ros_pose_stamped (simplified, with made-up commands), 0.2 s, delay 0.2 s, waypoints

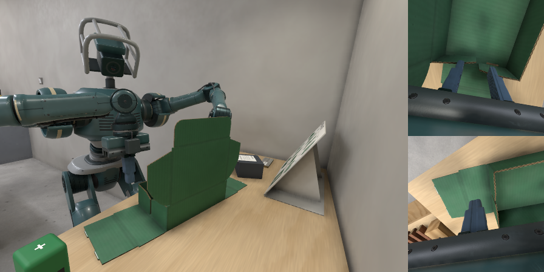R 437 -132 120, 11 0 -99, 5 100 0, 0. L 501 145 80, -1 -18 -98, -100 6 0, 44. Base. Camera 897 -364 360, -64 74 -22, 75 66 6
right_pose: {position: {x: 0.4366, y: -0.1321, z: 0.1198}, orientation: {x: 0.025, y: 0.998, z: 0.000, w: 0.053}}
right_gripper: {position: 0.0000}
left_pose: {position: {x: 0.5009, y: 0.1447, z: 0.0803}, orientation: {x: 0.683, y: -0.725, z: 0.065, w: 0.066}}
left_gripper: {position: 0.0437}
base: {forward: 0.0000, left: 0.0000, turn_left: 0.000}

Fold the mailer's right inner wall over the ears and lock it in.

right_pose: {position: {x: 0.4596, y: -0.2185, z: 0.0898}, orientation: {x: 0.026, y: 0.999, z: -0.005, w: 0.048}}
right_gripper: {position: 0.0004}
left_pose: {position: {x: 0.5027, y: 0.1460, z: 0.0702}, orientation: {x: 0.686, y: -0.723, z: 0.058, w: 0.066}}
left_gripper: {position: 0.0445}
base: {forward: 0.0003, left: -0.0003, turn_left: 0.000}
